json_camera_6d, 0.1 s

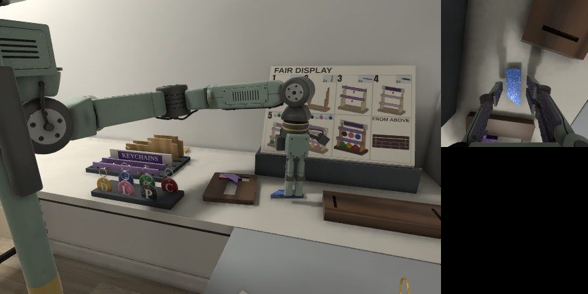R 189 100 713, 1 95 30, -2 30 -95, 46. Base. Camera 1148, -1 -95 -30
{"arm": {"position": [0.189, 0.100, 0.713], "rotation": [1.000, -0.001, -0.025, -0.024, 0.301, -0.953], "gripper": 0.046}, "base": [0.000, 0.000, 0.000]}

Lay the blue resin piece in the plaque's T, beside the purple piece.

{"arm": {"position": [0.189, 0.108, 0.717], "rotation": [1.000, -0.001, -0.025, -0.024, 0.301, -0.953], "gripper": 0.038}, "base": [0.000, 0.000, 0.000]}
